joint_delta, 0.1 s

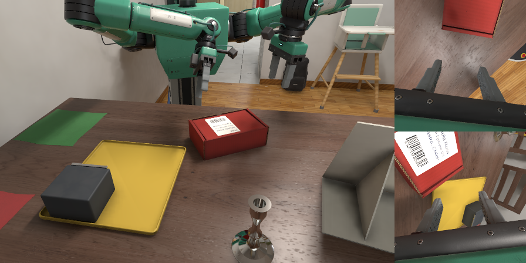R joints 114 20 -103 120 68 -99 10, 546 -64 181, 66 -27 -70, 74 8 67, 60. L joints 116 37 -104 94 116 -90 -29, 591 172 211, -6 -7 -100, -99 -11 7, 60. Torso joints 456. Base. Camera 1264 -242 504, -82 18 -54, 23 97 -2

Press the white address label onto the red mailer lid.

R519538507530515495487500 L500500500500500500500500 B500500500
